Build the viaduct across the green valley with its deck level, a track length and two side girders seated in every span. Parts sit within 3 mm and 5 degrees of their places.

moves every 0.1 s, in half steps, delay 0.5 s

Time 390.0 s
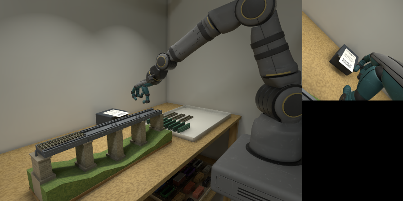C513 R491550447489599507427487567023t513515591i513565592m505537562e570471383

R600544573501500499500
R600546571501500499500
R599550569
R597552568
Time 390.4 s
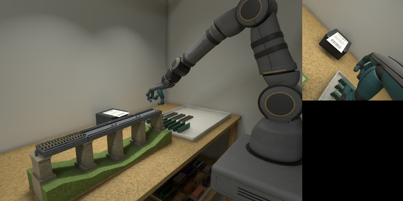C513 R508556462490599507427488567023t513515591i513565592m505537562e576471392

R589552565
R578550559
R564546550501500499500
R550540541
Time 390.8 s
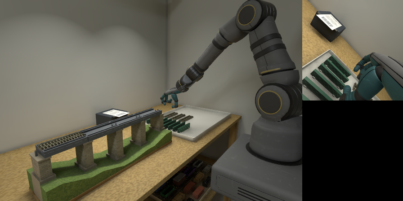C513 R526564475490599507426488566023t513515591i513565592m505537562e581473402

R535530531
R523522525
R511512514
hold
